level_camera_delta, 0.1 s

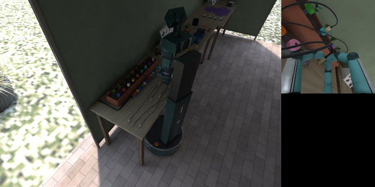R 170 1221 1549, -71 12 70, 53 -55 64, 7, tips 0 -20 139, 5 3 134, -8 5 134. Base. Camera 2154, -1 73 68, 100 1 0

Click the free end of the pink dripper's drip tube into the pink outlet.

R476501480492511524496t500524482i482490481m518490482 B500500500
